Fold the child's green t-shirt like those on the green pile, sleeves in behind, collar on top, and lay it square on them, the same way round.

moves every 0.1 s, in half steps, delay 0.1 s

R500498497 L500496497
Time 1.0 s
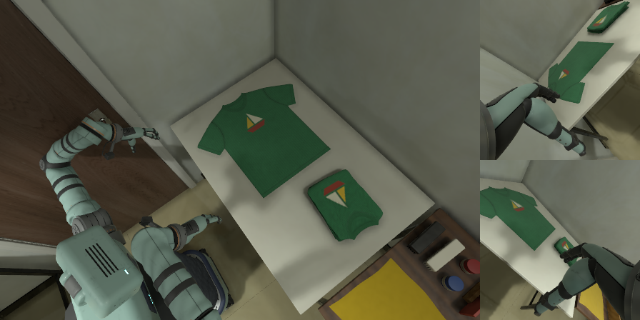C565 R446694286500600500585500553081t513490603i518589604m503590605e470651212 L382710369500600500415500447081t513510603i518411604m503410605e299704350

L500498497
R500500497e503498503 Le499494499
Re503494503 Le494488497
Re501488501 L499498496e493484495
Re501486501 Le490480495
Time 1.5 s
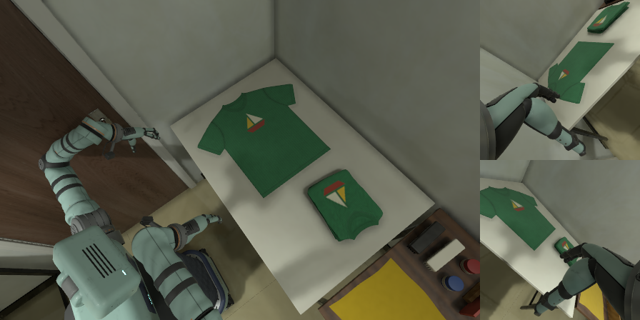C565 R446694286500600500584500554081t513490603i518589604m503590605e470650212 L382710369500600500415500447081t513510603i518411604m503410605e299703350

R500500497e501484501 Le489474494
Re501482504 Le488472492
Re501478504 Le488470492
Re500476503 Le488466492
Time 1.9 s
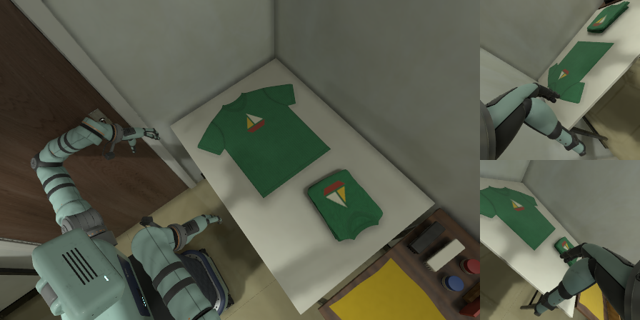C565 R446694286500600500584500554081t513490603i518589604m503590605e470644213 L382710369500600500415500447081t513510603i518411604m503410605e295696348

Re500478503 Le488464492
Re498480504 Le489464494
R500498497e498480504 Le490466495
Re498480504 Le492468494
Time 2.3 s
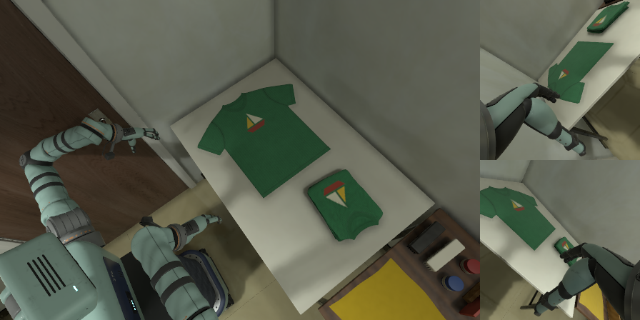C565 R446694286500600499585500553081t513490603i518589604m503590605e469639213 L382711369500600500415500447081t513510603i518411604m503410605e293689346

Re498478504 Le492466494
Re498482504 L497496497e493470495
R499496496e498486504 L497494497e494474497
Re498488504 Le497478500
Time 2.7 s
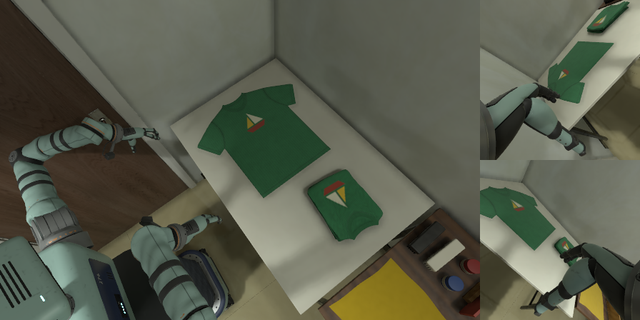C565 R446694286500600500585500553081t513490603i518589604m503590605e469635213 L382710369500600500415500447081t513510603i518411604m503410605e291683345

hold
R500496497e499494501 L500494497e499488499
hold
hold
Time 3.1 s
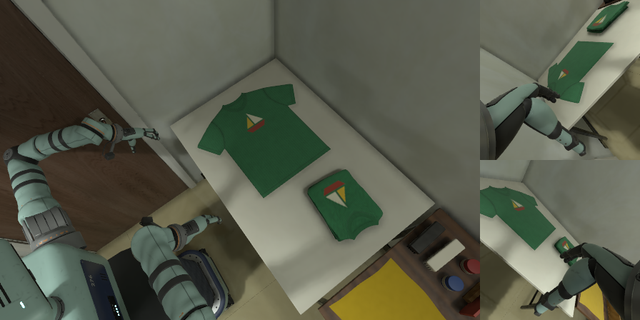C565 R446694286500600500584500554081t513490603i518589604m503590605e468633214 L382710369500600500415500447081t513510603i518411604m503410605e290679345

hold
hold
hold
hold
L497496506501498499500
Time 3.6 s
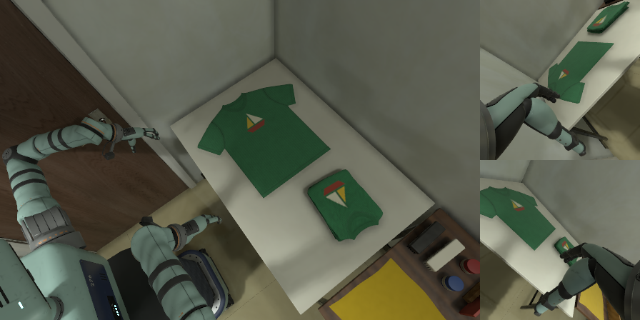C565 R446694286500600500584500554081t513490603i518589604m503590605e468633214 L382710369500600500415500447081t513510603i518411604m503410605e290679345

L495498524504494496500e501528499
L493504545507488493500e510558499
L492514562506484492500e520586498
L499530569505482490500e537610496
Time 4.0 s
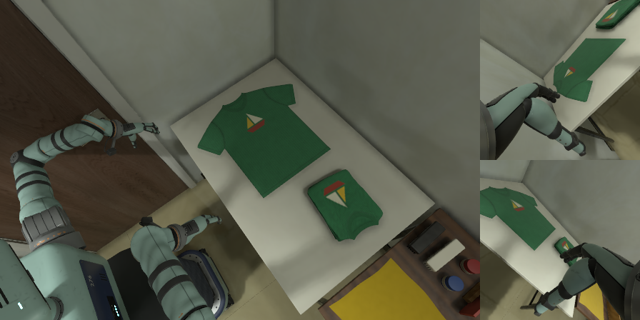C565 R446694286500600500584500554081t513490603i518589604m503590605e468633214 L381712379504600503420506440081t513510603i518411604m503410605e292691344

L517550563503482492500e562622497
L546564550499486496500e595628497
L582572527496494498500e629622495
L618570498494502503500e652604490
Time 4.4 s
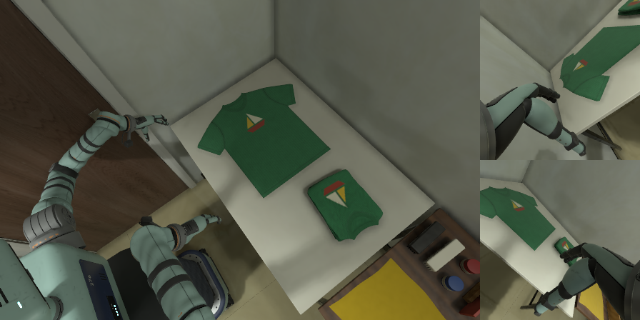C565 R445694286500600500584500553081t513490603i518589604m503590605e468633214 L391727390508600502427507432081t513510603i518411604m503410605e312718343

L638556470494512505500e663580485
L646534449498518507500e662554478
L637514439502520509500e644528476
R497496497 L611498441504518507500e614510476
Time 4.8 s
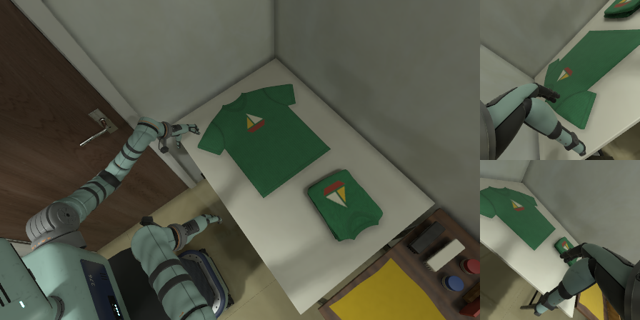C565 R446694286500600500584500553081t513490603i518589604m503590605e468633214 L418736383503600498420501440081t513510603i518411604m503410605e339730341

L575492455504514504500e579502482
L536492475e540500490
hold
hold
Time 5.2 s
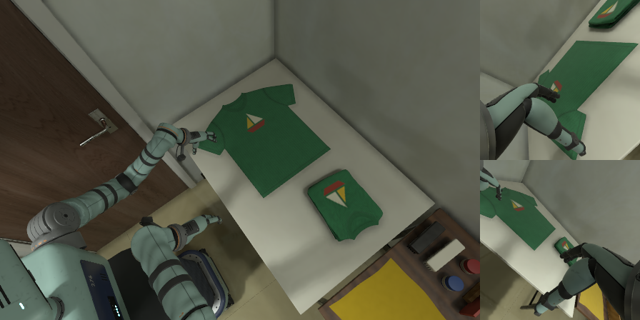C565 R446694286500600500584500553081t513490603i518589604m503590605e468632214 L432736375500600500416500446081t513510603i518411604m503410605e357731337

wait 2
L500496497
hold
L499492496
hold
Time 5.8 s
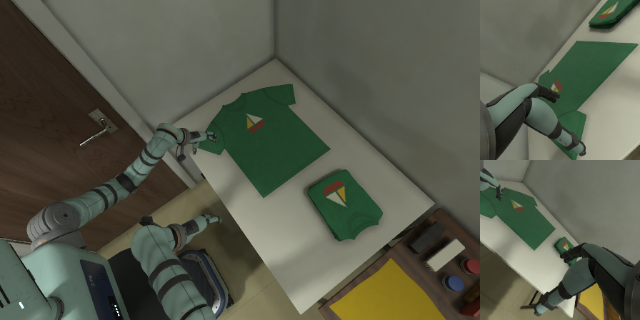C565 R446694286500600500585500553081t513490603i518589604m503590605e468633214 L432736375500600500416500446081t513510603i518411604m503410605e357731337

L499494496
hold
hold
hold
R497498497501500501500
